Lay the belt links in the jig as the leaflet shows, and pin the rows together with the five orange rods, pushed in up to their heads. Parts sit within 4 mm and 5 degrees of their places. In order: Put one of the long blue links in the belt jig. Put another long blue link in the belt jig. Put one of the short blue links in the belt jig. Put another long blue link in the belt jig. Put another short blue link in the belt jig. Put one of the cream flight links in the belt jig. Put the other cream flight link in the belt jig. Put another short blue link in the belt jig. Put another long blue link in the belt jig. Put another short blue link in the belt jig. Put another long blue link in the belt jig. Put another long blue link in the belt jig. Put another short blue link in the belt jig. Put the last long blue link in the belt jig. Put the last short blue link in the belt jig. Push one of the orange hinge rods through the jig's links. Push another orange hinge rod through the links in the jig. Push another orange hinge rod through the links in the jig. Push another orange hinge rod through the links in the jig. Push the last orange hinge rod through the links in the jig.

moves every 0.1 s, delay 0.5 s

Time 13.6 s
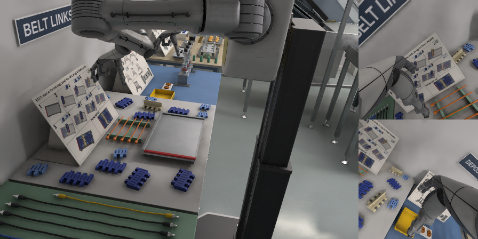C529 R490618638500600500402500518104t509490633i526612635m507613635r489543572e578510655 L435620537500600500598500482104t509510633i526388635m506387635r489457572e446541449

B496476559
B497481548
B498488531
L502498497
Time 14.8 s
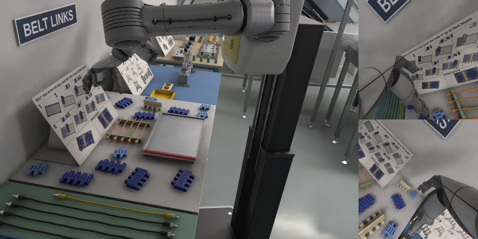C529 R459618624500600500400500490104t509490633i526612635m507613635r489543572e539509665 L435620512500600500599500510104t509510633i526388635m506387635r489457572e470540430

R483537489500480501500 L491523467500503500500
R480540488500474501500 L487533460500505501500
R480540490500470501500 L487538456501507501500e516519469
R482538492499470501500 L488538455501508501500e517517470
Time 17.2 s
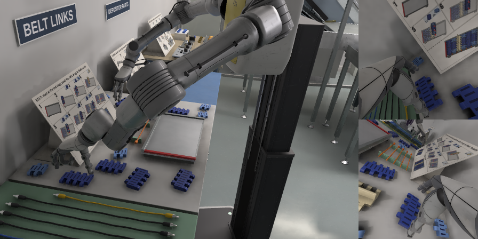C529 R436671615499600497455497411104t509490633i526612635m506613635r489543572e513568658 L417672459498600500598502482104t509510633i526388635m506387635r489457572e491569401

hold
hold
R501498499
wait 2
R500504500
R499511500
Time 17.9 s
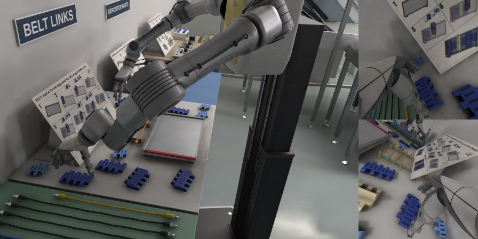C529 R436671615499600497455497411104t509490633i526612635m506613635r489543572e513568659 L417672460498600500598502482104t509510633i526388635m506387635r489457572e491569401

R499516500501499500500
R500517500
R501516499
R501512500
R501506500
R501501499
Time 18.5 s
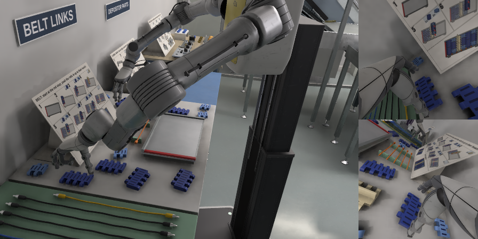C529 R436673615499600497455497411104t509490633i526612635m506613635r489543572e512570658 L417671459498600500598502482104t509510633i526388635m506387635r489457572e491569401

hold
hold
Rt500503501i500499501m500499500
Rt501506501i500495501m500495500
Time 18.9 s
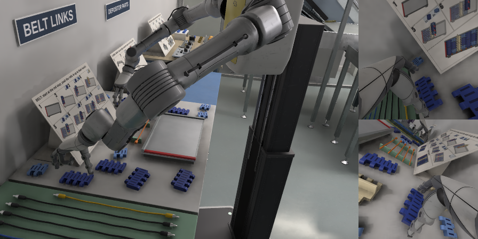C529 R436680615499600498456498410104t509490633i526612635m506613635r489543572e511576655 L417672460498600500598502482104t509510633i526388635m506387635r489457572e491569401

Rt501506501i500495501
Ri500498500m500495500
Rt500499500i500505499m500495500
Rm500495500
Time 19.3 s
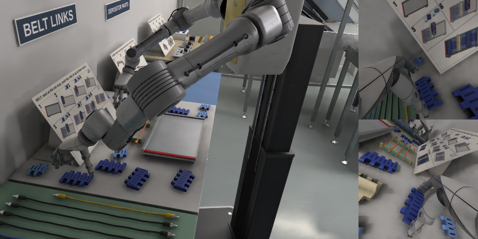C529 R435681615499600498456498410104t509490633i526612635m506613635r489543572e511576655 L417671459498600500598502482104t509510633i526388635m506387635r489457572e491569401

Rm500495500
Rt500507501i500502499m500499500r500500499
Rt501512502i500498500m500498500r500501497
Rt501516502i500497501m500496500r500500497
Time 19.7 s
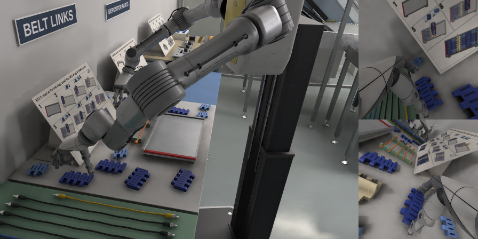C529 R435681615499600498456498410099t509492633i526607636m506607635r489543572e511576655 L417671459498600500598502482104t509510633i526388635m506387635r489457572e491569401

Rt500513502m500493500r500500497
Rt500512502i500498501r500500497
Rt500511502m500492501r500500497
Rt499511502r500500497
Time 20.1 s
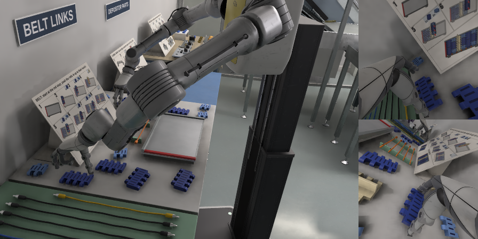C529 R435681615499600498456498410099t509493634i526608636m506606635r489543571e511576655 L417672460498600500598502482104t509510633i526388635m506387635r489457572e491569401

Rt499511502r500501497
R501492499t499511501r500501497e496494500
R502484499t499511501m500492500r500501497e498488504
R502480498t499511501r500501497e498486505
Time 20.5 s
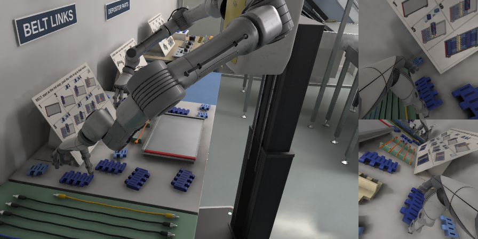C529 R435681615499600498456498410096t510495634i526608636m507607635r489544567e511576655 L417672460498600500598502482104t509510633i526388635m506387635r489457572e491569401

R504481495t499510502
R508484486500502500500t499511502r500501498
R514490475500503500500t499511502r500501499
R517493470500506500500t499511501
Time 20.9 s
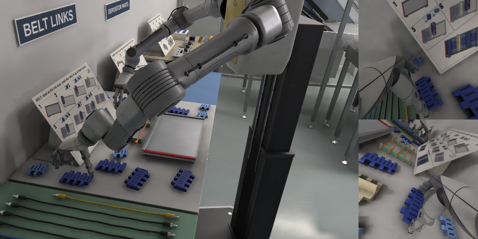C529 R435679615499600498456498410096t510495634i526608636m507607636r489544563e511575655 L417671460498600500598502482104t509510633i526388635m506387635r489457572e491569401

R518495469500509500500t499511501r500501500
R518495467499510500500t499511501e510507503
R521496463499510500500t499511502e529534502
R524496458499514501500t499511502
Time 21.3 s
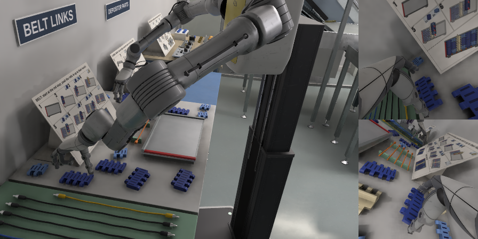C529 R438672610499600499454498411096t509495634i526608636m507606635r489546560e512567658 L417671460498600500598502482104t509510633i526388635m506387635r489457572e491569401

R526495455500519501500t499511502
R528495450500523501500t499511501
R530495445500525501500t499511501
R532494441500527501500t499511501
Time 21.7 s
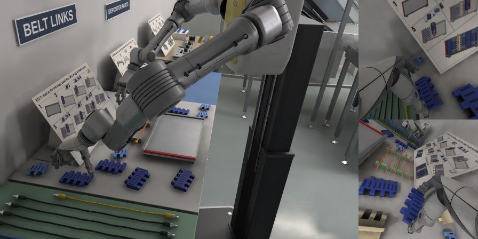C529 R444671598500600499444499417096t510495634i526608636m507606635r489547560e513565660 L417672459498600500598502482104t509510633i526388635m506387635r489457572e491569401

R532494439501528501500t499510502
R533494439501528501500t499510502
R534495439501527500500t499511502
R534495439501527500500t499511501e529546414
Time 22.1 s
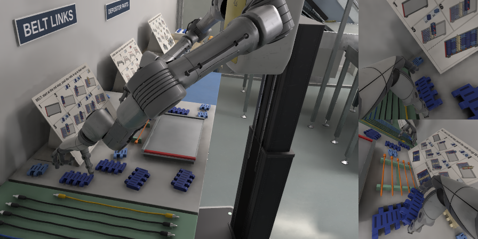C529 R455669578499600498424498435096t510495634i526608636m507606635r489547560e532590656 L417671460498600500598502482104t509510633i526388635m506387635r489457572e491569401

R534495439501526500500t499511501e525535411
R534494439501524499500t498510501e518524418
R533495441501521499500t498510501e505514431
R529497448501516499500t498510502e502508443
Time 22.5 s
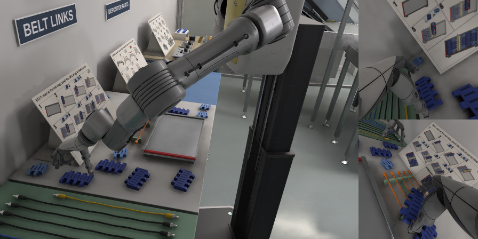C529 R468666553497600498405497470096t509495634i526608636m507606635r489547560e550620631 L417672459498600500598502482104t509510633i526388635m506387635r489457572e491569401

R524499458500509499500t498510502e504504455
R517503471500504499500t498511502
R510508484t498511501
R505512492t498511501
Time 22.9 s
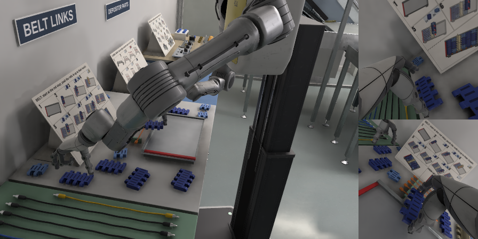C529 R482663525497600500400497509096t510495634i526608636m507606635r489547560e562636590 L417671459498600500598502482104t509510633i526388635m506387635r489457572e491569401

R502513496t498510501
R501510497t498510501
Rt498510501
Rt498511501
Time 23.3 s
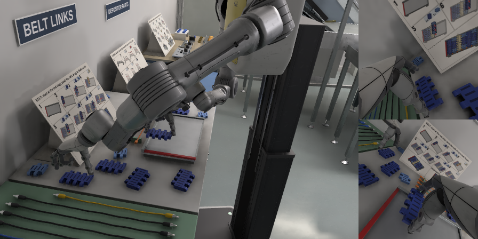C529 R489664512497600500402497518096t509495634i526608636m507606635r489547560e563637578 L417672459498600500598502482104t509510633i526388635m506387635r489457572e491569401

Rt498510501
Rt498510502
Rt498510502
Rt498511502
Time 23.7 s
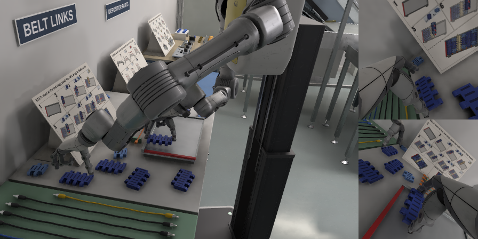C529 R489668509497600501402497518096t510495634i526608636m507606635r489547560e564637576 L417672459498600500598502482104t509510633i526388635m506387635r489457572e491569401

Rt498511501
Rt498510501
Rt498510501
R501499502t498510501
R501500503t498510501
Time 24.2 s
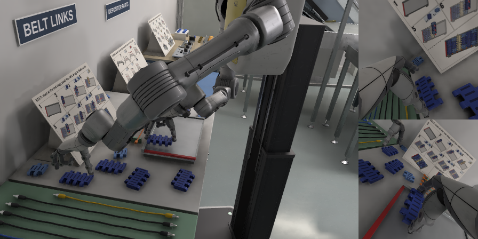C529 R489668509498600500402498518096t509495634i526608636m507606635r489547560e564637576 L417672459498600500598502482104t509510633i526388635m506387635r489457572e491569401

Rt498510501
Rt498510502
Rt498510502
Rt498511501
Rt498511501m500492500 L501500501
R502501500499500501500t498511501i500497501 L502506500500501500500
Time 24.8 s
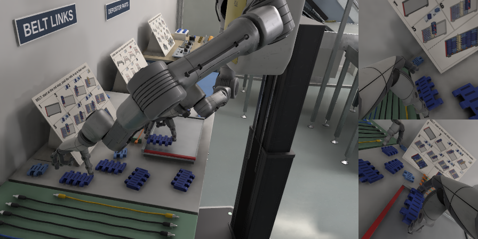C529 R489669510498600500402498518096t510495634i526608636m507606635r489547560e564637577 L417672459498600500598502482104t509510633i526388635m506387635r489457572e491569401

R502503499498500501500t498511501 L503512499
R501503498498500501500t497510501 L503516499500501501500
R499502497t497511501 L502515500
R499501495t497511501 L502514500
R499501493t497511501i500498500 L501509501
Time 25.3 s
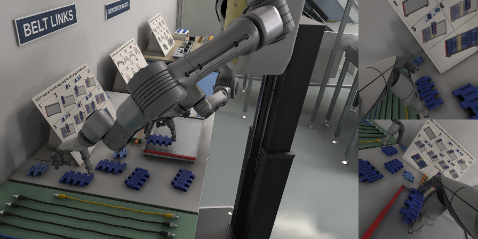C529 R489669510498600500402498518096t510495634i526608636m507606635r489547560e564637577 L417672459498600500598502482104t509510633i526388635m506387635r489457572e491569401

R499500492t497511501 L501505501
R499499492t497511501 Le497499503
R500499493t498512502
R500500495500500501500t498513502i500501500
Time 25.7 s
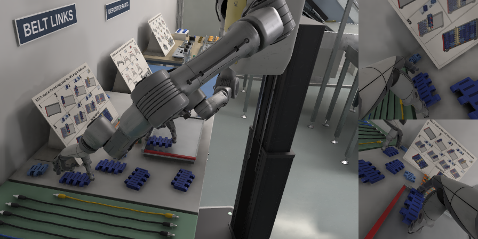C529 R489670508496600498402497518096t509495634i526607637m507606635r489547560e564637577 L418678458497600500598503481104t509510633i526388635m506387635r489457572e493575402

R501501498500500504500t498513502
R502502500501500506500t498513502e497500505
R503502501501500507500t498512501i500499500
R503502501501500506500t497511502i500498501
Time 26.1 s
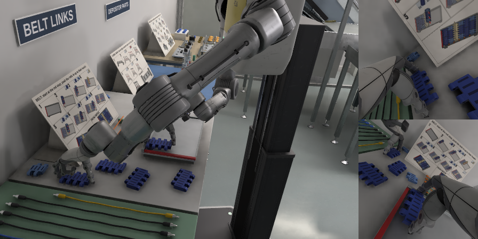C529 R488670505496600498402497518096t509494633i526605637m507605635r489547560e563637573 L418681458497600500598503481104t509510633i526388635m506387635r489457572e493577403

Rt497511502
R501501500500500501500t497511502i500497501
Rt497511501
Rt497511501
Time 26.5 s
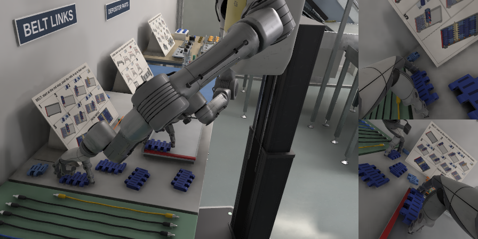C529 R488671503492600499402492518096t509495634i526608636m507606635r489547560e563637574 L418681458497600501598503481104t509510633i526388635m506387635r489457572e493577403

Rt497511501
Rt497511501
Rt497511501
Rt497511501 L500498501
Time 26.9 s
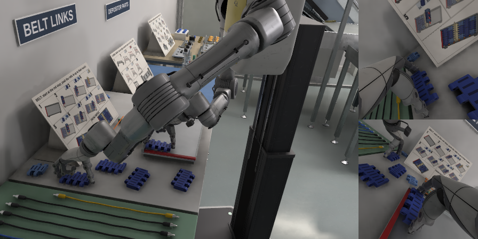C529 R489672503486599500403487518096t509494634i526607636m507606635r489547560e563637575 L418681458497600500598503481104t509510633i526388635m506387635r489457572e493577404

Rt497511501
Rt497511502 L501499502
Rt497511502
Rt497510501 L501499501t500498501i500501500
Rt499505500i500499500m500496500 Lt501494501i500504501m500504500
Rt500500499i500501500m500501500 Li500506501m500505500
Ri500501500 Lt500497500i500506500m500505500
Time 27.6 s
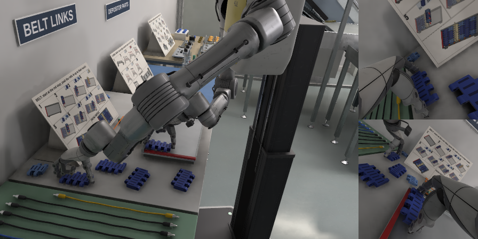C529 R489672503487599500402487518096t509495634i526607636m507606635r489547560e563637575 L418681459497600500598503481104t509510633i526388635m506387635r489457572e493577404

R501499501t500500501i500501500 Lt500503500i499500500m500505500
Rt500499501m500501500 Li500498500m500505500
Rm500502500 Lt500500501i500502500m500501500
Rt500497499i500501499m500505500r500498504 Lt500494502i500506501m500501501r500500498
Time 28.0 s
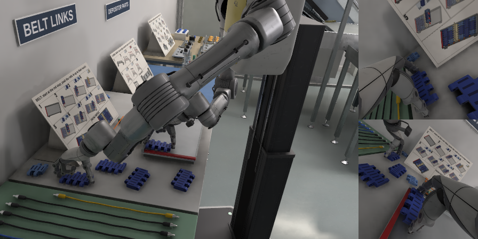C529 R489672503487599500402487518096t509494634i526607636m507606635r489547560e563637575 L418681459497600500598503481104t509509633i526389635m506388635r489457572e493577404

Rm500505500 Lt500488503i500508501m500502501r500500497
Rr500499503 Lt500488503m500505501
Ri500504499 L501499501t500489502i500506501m500506500r500500497
Lt500490502r500500497
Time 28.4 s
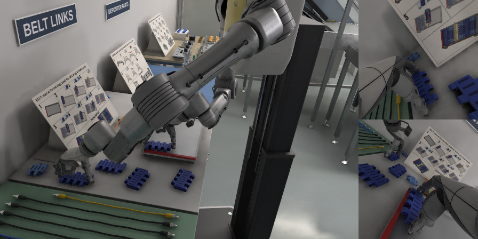C529 R489672503486599500403487518099t509493634i526608636m507607635r489547560e563637575 L418681459497600500598503481101t509509633i525391635m506394635r489457572e493577404

Rr500500501 Lt500490503i499506501r500500497
Ri500503499r500499504 Lt500489503r500500497
Ri500502499r500499505 Lt500489503r500499497
Ri500502499r500499505 Lt500489503r500499497
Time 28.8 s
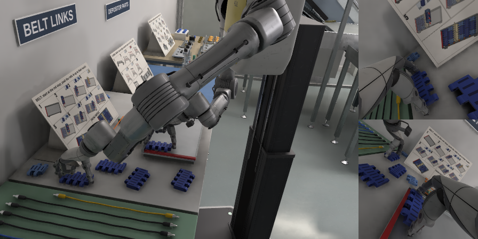C529 R489672503486599500403486518103t509490633i526605637m507613635r489545564e563637575 L418681459497600500598503481097t509507634i526394636m507394636r489457569e493577404

Ri500503499r500499504 Lt500490502r500499497
Lt500490502r500499497
Lt500490502
Ri500504499 Lt500490502r500499498
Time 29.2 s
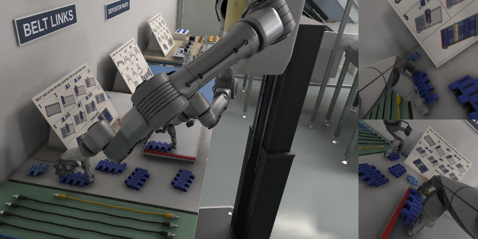C529 R489672503486599500403487518104t509490633i526610636m507613635r489545565e563637575 L418681459497600500598503481096t509507634i526395636m507394636r489457566e492576404

Lt500490502r500498499
Lt500490502
Lt500490502r500499500
Lt499490502
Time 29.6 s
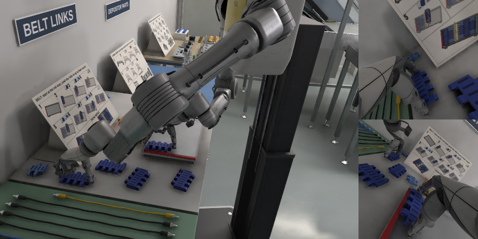C529 R489672503486599500403487518104t509490633i525609636m507613635r489543571e563637575 L418681459497600500598503481096t509507634i526395636m507394636r489455562e493577404

Lt499490502
Lt499490502
Lt499490502
Lt499490502
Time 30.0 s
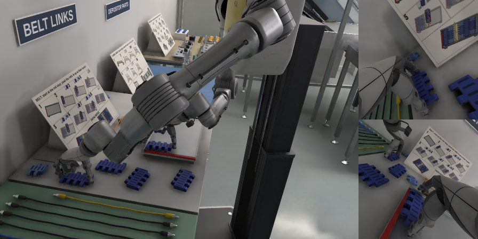C529 R489672503486599500403487518104t509490633i525613635m507613635r489543571e563637575 L418681459497600500598503481096t509507634i526395636m507395636r489453560e493577404

Lt499490502
Lt499490502
Lt499490502
Lt499490502
Lt499490502
Lt499490502i500506501
Lt499490502
Lt499490502
Lt499490502
Lt499490502
Lt499490502
Lt499490502
Lt499491502
Lt499491502
Lt499490502
Lt499490502
Lt499490502
Lt499490502
Lt499490502
Lt499491502
Lt499491502
Lt499490502
Lt500490502
Lt500490502
Lt500491502
Lt500491502
Lt500491502
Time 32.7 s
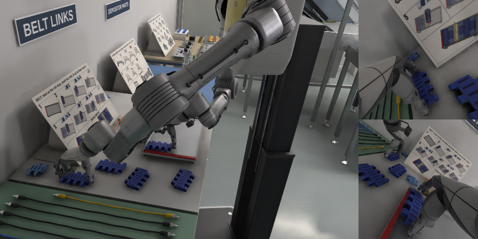C529 R489672503486599500403487518104t509490633i525613635m507613635r489543571e563637575 L418681459497600500598503481096t509507634i526395636m507395636r489453560e493577404

Lt500491502
Lt500491502i499506501
Lt500491502
Lt500491502
Lt500491502
Lt500491502
Lt500491502
Lt500491502
R500495502 L501494501t500491502
R499489504 L501486501t500491502
R496487511 L502481501t500491502
R492490522 L503481502t500491502
R486494535499503500500e495500523 L510484507t500491502
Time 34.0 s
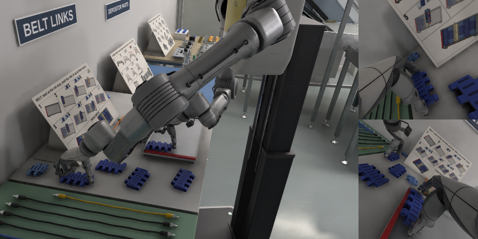C529 R489672503486599500403487518104t509490633i525613635m507613635r489543571e563637575 L418681459497600500598503481096t509507634i526395636m507395636r489453560e493577404

R480496548499506500500e495499528 L520488511t500491502
R475496556498511500500e493498530 L532492517t500491502
R474496560497517501500e493497527 L543493522t500491502
R473496562496522501500e496497519 L552493526t500491502e508503494
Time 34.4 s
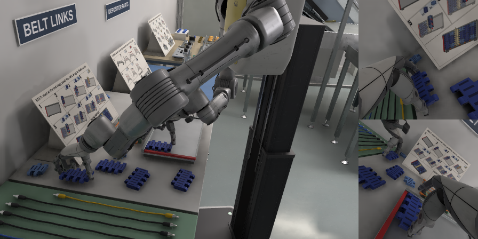C529 R487668506486599500403487518104t509490633i525613635m507613635r489543571e563637576 L418676459497600501598503481096t509508634i526395636m507395636r489453560e492573402

R473496563496524501500e498498511 L557494529t500491502e507507496
R471496562496525501500e496499505 L558494529t500491502e507511499
R470497561497526502500e491500502 L559494530t500491502e506515502
R468497560497526502500e486500499 L559494530t500491502e505518505
